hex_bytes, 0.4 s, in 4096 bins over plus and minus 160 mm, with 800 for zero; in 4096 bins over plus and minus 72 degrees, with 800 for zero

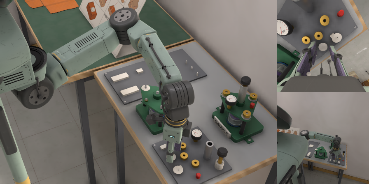R 113 969 744, 0 100 0, -29 0 -96, 39. Base. Camera 1005, 1 69 72, 100 -1 0

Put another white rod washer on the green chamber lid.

7FA80988C800800800ABB800800800
